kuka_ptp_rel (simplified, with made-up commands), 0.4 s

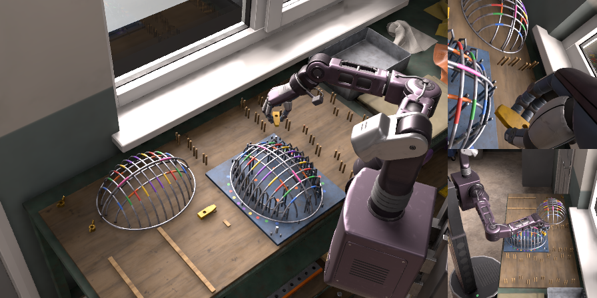R joints 115 106 -115 106 97 -56 -24, 370 -447 154, 1 -1 -100, 93 36 0, 14, tips 13 27 105, 20 53 105, 5 53 105, -8 35 47, -18 35 43. Torso joints 709. Base. Camera 123 711 1269, 22 -65 -73, -93 -36 3

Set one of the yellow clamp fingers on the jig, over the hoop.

PTP_REL {A1 -4.70, A2 -1.65, A3 -10.95, A4 -4.66, A5 -3.69, A6 16.99, A7 5.06}
GRIP(0.4)
